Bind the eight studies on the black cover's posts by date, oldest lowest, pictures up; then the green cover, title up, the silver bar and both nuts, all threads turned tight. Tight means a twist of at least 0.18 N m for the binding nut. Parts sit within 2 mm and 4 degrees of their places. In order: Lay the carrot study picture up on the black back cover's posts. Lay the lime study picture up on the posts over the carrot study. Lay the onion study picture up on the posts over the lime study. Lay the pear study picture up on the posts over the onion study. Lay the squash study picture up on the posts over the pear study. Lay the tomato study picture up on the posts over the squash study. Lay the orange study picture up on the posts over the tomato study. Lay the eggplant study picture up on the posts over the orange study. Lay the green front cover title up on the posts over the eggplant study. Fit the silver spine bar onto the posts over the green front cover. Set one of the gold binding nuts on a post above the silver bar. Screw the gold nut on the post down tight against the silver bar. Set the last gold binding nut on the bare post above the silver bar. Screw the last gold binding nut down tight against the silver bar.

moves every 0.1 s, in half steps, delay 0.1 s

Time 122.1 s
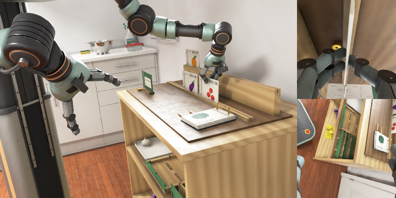C516 R463546405522570568563436545126t500425646i512574647m488574647e378514396 L560571543484586548405500468000t500508646i512493647m488492647e493501528

Li500505498
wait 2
L499496497
L500494494
L502496490
L501500487
hold
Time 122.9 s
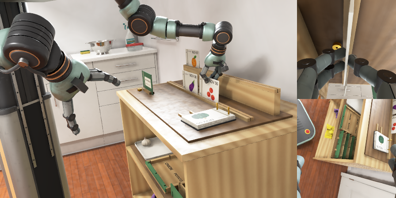C516 R463546405522570568562436545126t500425646i512574647m488574647e378514396 L560571542484586548405500468000t500508646i512493647m488492647e494501527

L500502494498502499500
hold
L497498501
Lt500494497i500504498m500504498
